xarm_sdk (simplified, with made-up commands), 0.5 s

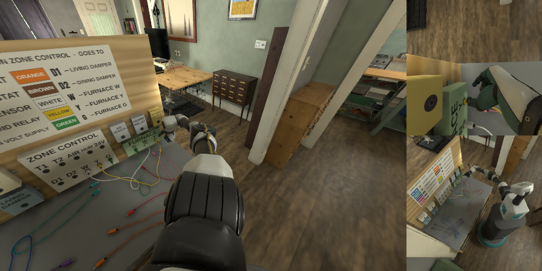R 364 -785 948, 81 -13 -57, -55 -46 -69, 18, tips 14 24 125, 15 70 125, 6 45 71, -9 40 64, -22 39 58. Base. Head -83 39. Camera 0 -93 1554, 9 -77 -63, -99 -12 0
arm.set_servo_cartesian([363.5, -784.7, 947.8, -129.2, -26.5, -79.0])
arm.set_gripper_position(157)
arm.move_thumb(14.4, 24.4, 124.6)
arm.move_index(14.9, 69.7, 125.4)
arm.move_middle(6.2, 44.6, 71.2)
arm.move_ring(-9.5, 39.5, 63.6)
arm.move_little(-21.6, 39.2, 57.9)
base.move(0.0, 0.0, 0.0)
head.move(-83.2, 39.1)

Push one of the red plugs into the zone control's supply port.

arm.set_servo_cartesian([366.7, -712.3, 965.4, -127.1, -17.8, -77.0])
arm.set_gripper_position(155)
arm.move_thumb(14.2, 24.4, 124.5)
arm.move_index(14.7, 69.2, 125.4)
arm.move_middle(6.3, 44.7, 72.8)
arm.move_ring(-9.8, 39.8, 65.3)
arm.move_little(-21.6, 39.3, 59.5)
head.move(-83.0, 39.1)
